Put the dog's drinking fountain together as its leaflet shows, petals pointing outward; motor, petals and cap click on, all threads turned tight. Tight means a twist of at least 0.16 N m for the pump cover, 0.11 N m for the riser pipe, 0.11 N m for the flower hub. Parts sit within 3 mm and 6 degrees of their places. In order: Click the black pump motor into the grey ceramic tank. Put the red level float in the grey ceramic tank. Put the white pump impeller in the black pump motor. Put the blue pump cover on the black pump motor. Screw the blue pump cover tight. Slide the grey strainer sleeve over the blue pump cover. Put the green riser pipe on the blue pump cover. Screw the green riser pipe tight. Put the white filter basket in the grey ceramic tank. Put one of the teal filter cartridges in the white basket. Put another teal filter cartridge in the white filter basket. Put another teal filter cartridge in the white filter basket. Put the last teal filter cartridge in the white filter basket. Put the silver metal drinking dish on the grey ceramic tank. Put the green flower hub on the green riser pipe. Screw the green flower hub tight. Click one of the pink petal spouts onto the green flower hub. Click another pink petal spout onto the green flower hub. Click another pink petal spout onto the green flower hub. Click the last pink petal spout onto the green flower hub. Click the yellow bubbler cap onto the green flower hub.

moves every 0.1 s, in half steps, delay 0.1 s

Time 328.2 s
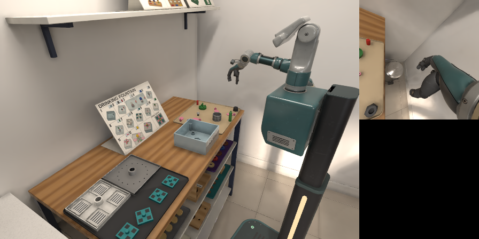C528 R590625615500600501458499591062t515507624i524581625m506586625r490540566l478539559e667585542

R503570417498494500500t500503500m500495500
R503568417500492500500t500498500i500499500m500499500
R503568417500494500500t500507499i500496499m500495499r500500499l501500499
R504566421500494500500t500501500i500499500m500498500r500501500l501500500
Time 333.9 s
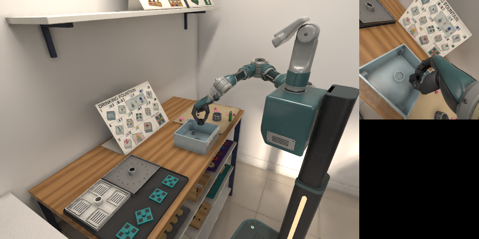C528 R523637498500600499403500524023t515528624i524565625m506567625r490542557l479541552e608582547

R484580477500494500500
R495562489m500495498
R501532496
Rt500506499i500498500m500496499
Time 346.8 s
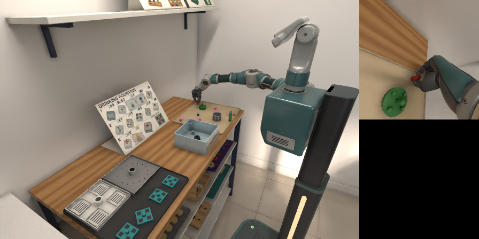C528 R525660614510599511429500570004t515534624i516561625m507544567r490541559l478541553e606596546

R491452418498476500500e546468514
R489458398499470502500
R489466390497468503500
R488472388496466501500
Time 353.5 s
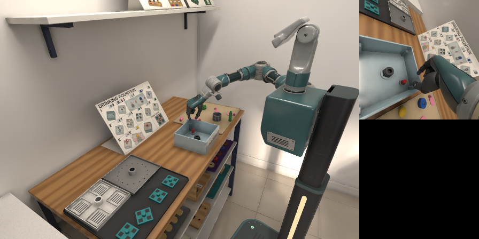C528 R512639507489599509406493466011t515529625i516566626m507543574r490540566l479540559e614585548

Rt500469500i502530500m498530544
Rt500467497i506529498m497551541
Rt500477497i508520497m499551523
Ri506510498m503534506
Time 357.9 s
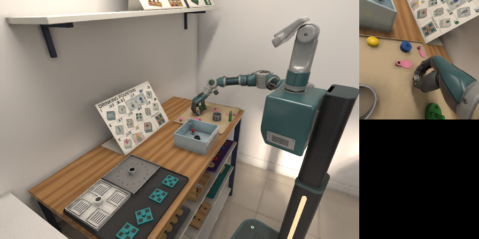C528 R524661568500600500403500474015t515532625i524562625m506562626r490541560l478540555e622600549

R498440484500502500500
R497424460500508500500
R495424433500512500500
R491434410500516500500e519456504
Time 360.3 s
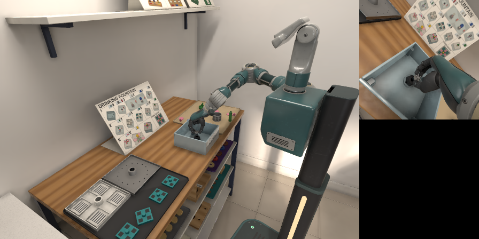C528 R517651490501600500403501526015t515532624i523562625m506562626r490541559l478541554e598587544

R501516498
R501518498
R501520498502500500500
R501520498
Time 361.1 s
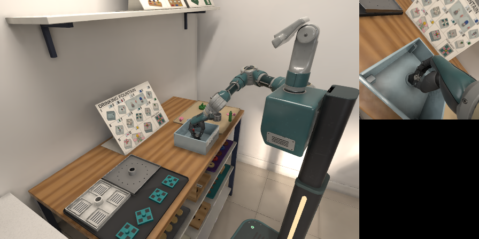C528 R517657491502600501403501526015t515532624i523562625m506562625r490541559l478541554e597590543

Rt500505499i500498500m500497499
R501500496t500502500i500499500m500499500
Rt500499500i500501500m500501500
Ri500502500m500502500
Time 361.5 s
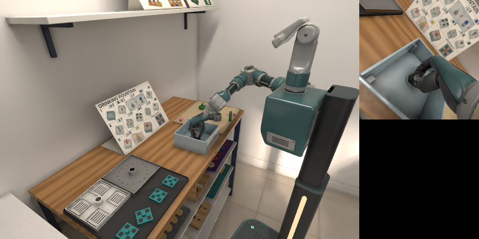C528 R517657491502600501403501526016t515531625i524562625m506562625r490541559l478541554e597590543

R500500498t500499500i500503500m500503500
R500498498t500498500i500503500m500504501
Rt500494500i500505500m500507501r500500501l500500501
Rm500507500r500499503l500500502
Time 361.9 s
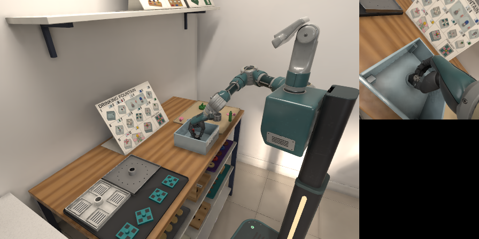C528 R517657491502600501403502526022t515528625i524565625m506565625r490541559l478541554e597590543

R500492498t500497500i500503500m500503500r500499505
R500468498r500499505l500500502
R499442504t500497500i500503500m500502500r500500502e509462502
R495428524500496500500t500492500i500509500m500508500r500500502l500500502e527452510
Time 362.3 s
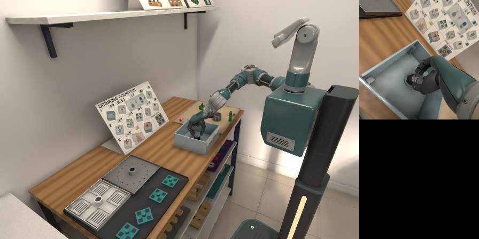C528 R517654491502600501403502526030t515524625i524569625m506570625r490540564l478541556e597589543

R492430547498492500500t500489500i500512500m500511500e542458513
R489448576498488500500l501500501e555472516
R485472596498486500500
R484492606500484502500l501499501
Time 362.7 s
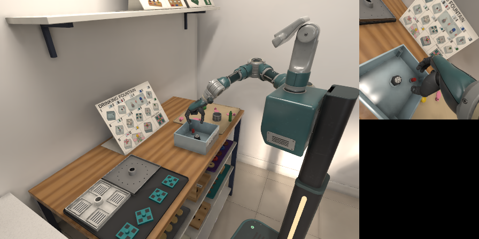C528 R515640503502600500402502519052t515514625i524581625m506581626r490540566l478540558e605580546

R482508607500484502500
R484520606500484502500
R483528603499484502500l500499501
R486542598500486502500e505530503
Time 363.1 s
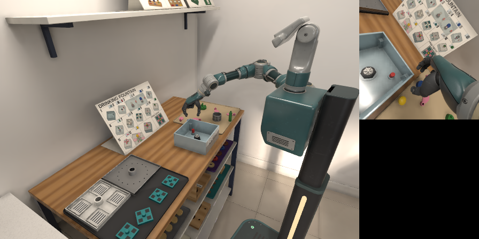C528 R511642524501600500400501509054t515513625i524581625m506581626r490540566l479540559e614583548

R488552583500488502500e498530500
R493556551502492501500
R497546523
R499524504502498500500
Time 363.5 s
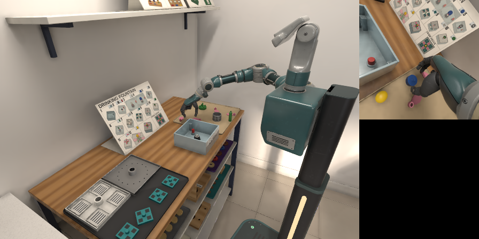C528 R509653542500600499400500500054t515513625i524581625m506581626r490540566l478539560e614589549

hold
R501500496500500500500
hold
R500502498
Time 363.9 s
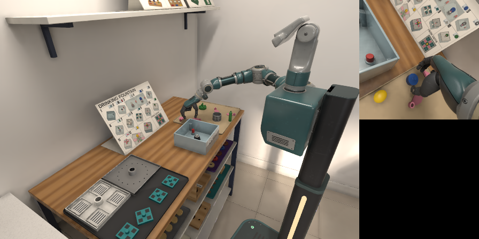C528 R509655542500600499400500500054t515513625i524581625m506581626r490540566l478539560e614591549

R499512496
R499524496
R501530496
R501528498500500502500t500504500i500496500m500496500
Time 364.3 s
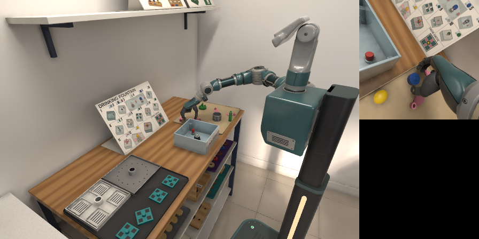C528 R508658542500600499400500500054t515513625i524581625m506581626r490540566l478539560e613593548

R501524498t500509500i500490500m500490500
R501520498t500512500i500488500m500488500
Rt500504499i500498500m500498499r500500499l501500499
Rt501508498i500497499m500497498r500500497l501500498
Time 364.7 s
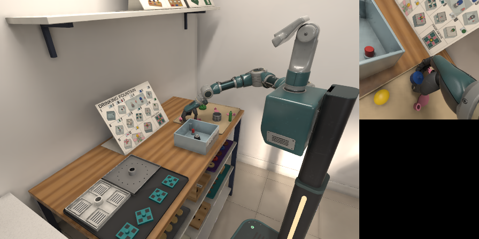C528 R508663542499600499400499500037t515521625i524572625m506572626r490540566l478539560e613595548

Rt501508498l501500497
Rm500496499r500500497
Rt500506499i499496500m500496500r500500497l501500497
Rr500500497
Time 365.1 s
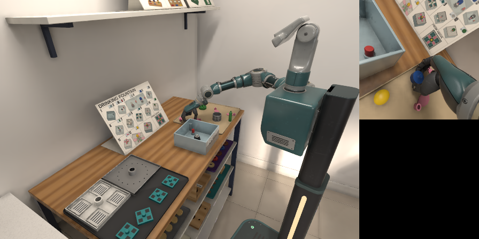C528 R508664542499600499400499500034t515523624i524572625m506572625r490540563l479539556e613596548

Rm500496499r500500497l500501498
Rr500501497l500500498
hold
Rt500507499r500501498l500501498
R499490496
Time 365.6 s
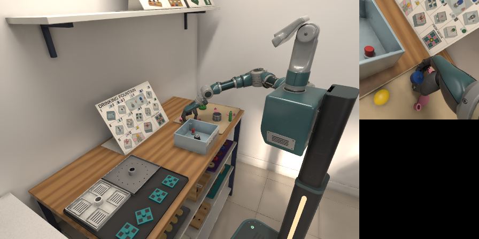C528 R508664542499600499400499500034t515523624i523572625m506571625r490540559l479539553e613596548

R501462494500498500500
R500432490500492500500r500501499l500501499
R501416479500480500500e505464503
R503420469500468500500
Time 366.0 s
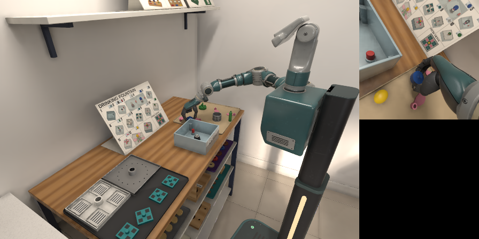C528 R508657542499600499400499497034t515522624i523572625m506571625r490541557l478541552e614593549

R504438464500462498500r499501499l500501500
R506456464500462498500
R506470464500462500500
R506478464500460500500
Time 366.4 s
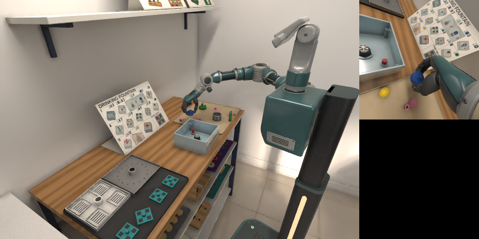C528 R509644536500600499403500476034t515522624i523572625m506571625r490542556l478542551e614589549

R504484464500460498500
R504488464500462498500
R506492464500462500500e483506496
R506494464500460500500e478502495
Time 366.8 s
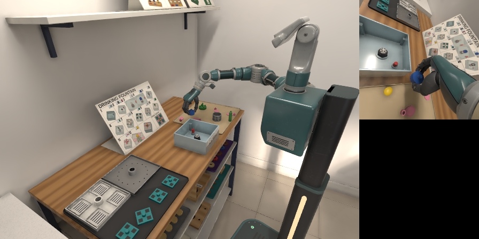C528 R511639528500600500416500446034t515522624i523572625m506571625r490542556l478542551e611590548

R505494462500460500500e476506493
R504496462500462498500
R504498464500462498500
R506502464500462498500
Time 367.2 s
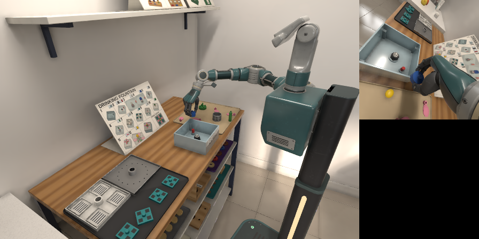C528 R512638521500600500435500424034t515522624i523572625m506571625r490542556l478542551e607591547

R506502464500460500500
R506502464500460500500
R506502464500462498500
R506504464500462498500e464502486
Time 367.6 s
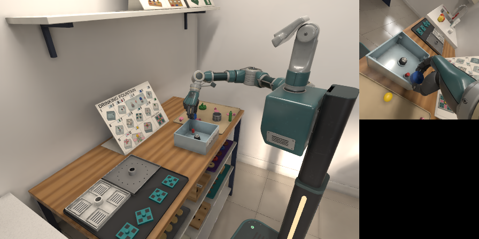C528 R513639514500600500459500409034t515522624i523572625m506571625r490542556l478542551e601593545

R506504464500462500500e464498486
R504504464500462500500
R506506464500460498500
R506508464500460498500
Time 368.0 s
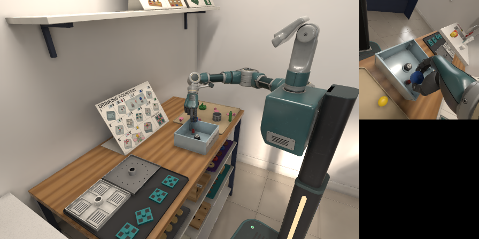C528 R514640507501600500486500401034t515522624i523572625m506571625r490542556l478542551e594594542

R504508464500462500500
R506510464500462500500
R506512464501462498500
R506516464501462498500e466502477
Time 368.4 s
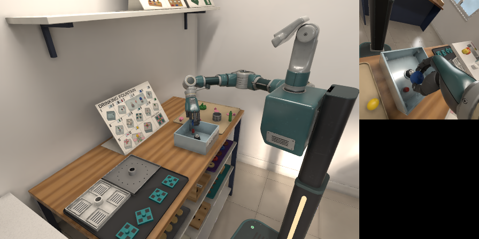C528 R515641501501600500512500401034t515522624i523572625m506571625r490542556l478542551e587596538

R506522464500460498500e465506475
R506528466500462500500e470514476
R504538472500472500500e475516479
R504540481500482500500e484518485
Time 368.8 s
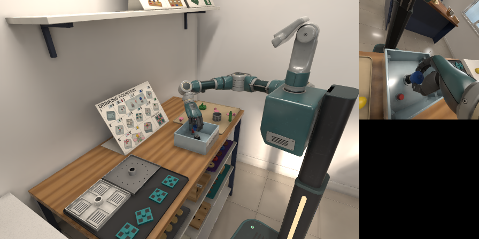C528 R516646493502600500543500410034t515522624i523572625m506571625r490542556l478542551e580597533

R502524491
R501506496500496500500
hold
Rt499507499i500496499m500497500r500501499
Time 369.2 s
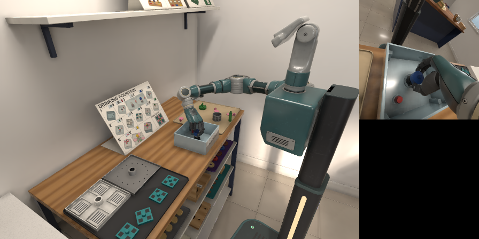C528 R517652491502600500550499413034t515522624i523572625m506571625r490542556l478542551e578600531

R499502496
R499510496
R499516496
R500518498501502498500
